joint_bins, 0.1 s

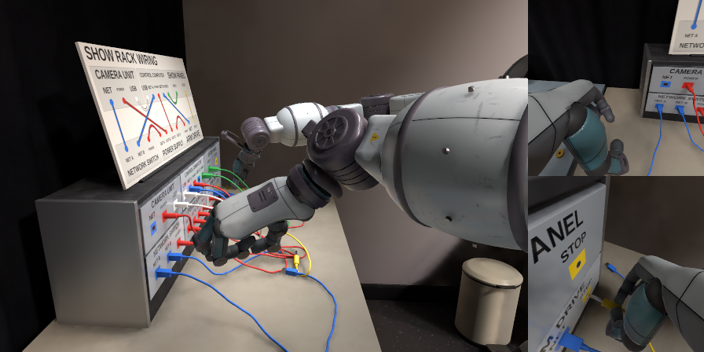R joints 107 50 -87 72 53 -80 124, 914 -499 876, 30 17 -94, 1 -98 -17, 0, tips 26 43 132, 27 69 135, 9 56 78. L joints 121 64 -97 115 51 -55 99, 779 241 1000, 20 -43 -88, -91 -42 0, 21, tips 24 -29 133, 25 -87 135, 9 -54 92. Torso joints 421. Base. Camera 691 763 1275, 9 -96 -26, -100 -9 -1

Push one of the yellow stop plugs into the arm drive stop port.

128 127 128 127 128 128 127 1 128 128 128 128 128 128 128 128 128 128 128 128 128 128 128 128 46 128 128 128 128 128 128 128 128 128 128 128 128 128
